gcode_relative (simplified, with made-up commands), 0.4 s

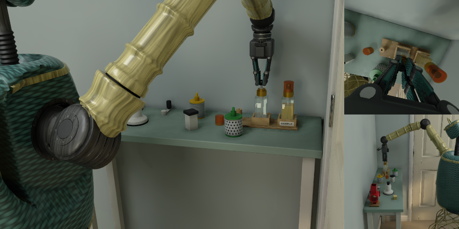R 829 -312 176, 0 0 -100, 26 -97 0, 13. Camera -430 -871 544, 74 58 -34, 60 -80 -7

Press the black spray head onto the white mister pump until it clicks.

G91 G1 X0.5 Y-0.5 Z-4.4 A0.0 B0.0 C0.0 S0.0
